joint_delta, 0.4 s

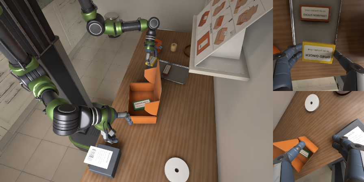R joints 29 -12 119 57 -83 95, 472 -288 219, 41 10 -91, -52 -79 -32, 73, tips 0 -45 146, 12 44 146, -12 44 146. L joints 23 3 88 38 -106 59, 466 305 82, 14 -2 -99, -19 -98 -1, 79, tips 0 47 145, 12 -49 147, -12 -49 147. Torso joints 819. Base. Camera 623 -503 812, -20 57 -80, 96 28 -4

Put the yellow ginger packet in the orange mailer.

R499501499499501501499t500500500i500499500m500500500 L334310761517679831485t500490500i500511500m500510500 B500500500
